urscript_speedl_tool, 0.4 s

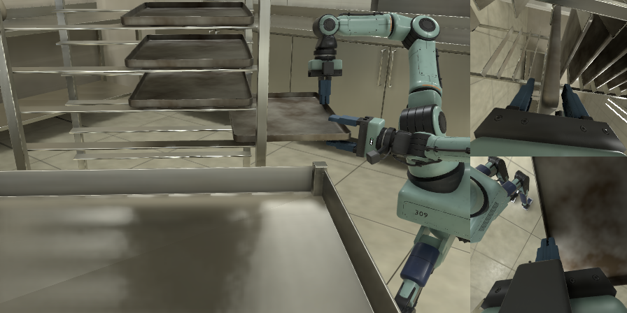R 277 395 1373, 1 97 -26, -100 0 -6, 3. L 256 404 1124, -85 -1 53, 1 -100 1, 55. Camera 1297, 0 39 92, 100 0 0

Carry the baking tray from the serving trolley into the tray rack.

speedl(in_tool([-0.003, 0.124, 0.000, -0.01, 0.01, 0.01]), a=5) # right
rq_move(255) # right
speedl(in_tool([0.043, 0.000, -0.071, -0.01, 0.00, -0.01]), a=5) # left
rq_move(105) # left
